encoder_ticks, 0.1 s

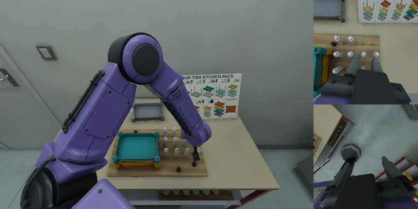R joints 165 -15 -52 100 52 -99 -23, 372 -454 474, 0 0 -100, 0 -100 0, 94. L joints 132 3 25 113 -86 -46 141, 524 164 148, 46 25 -85, 48 -88 0, 38. Torso joints 833. Base. Head 38 44. Camera 115 50 733, 57 44 -69, 61 -79 0
3923,1872,1458,3191,2640,919,1790,94,3555,2082,2327,3333,1069,1523,3651,38,833,0,0,2048,2476,2544

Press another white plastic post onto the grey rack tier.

3923,1872,1459,3191,2640,919,1789,94,3505,1972,2367,3266,1094,1473,3740,38,833,0,0,2048,2474,2544
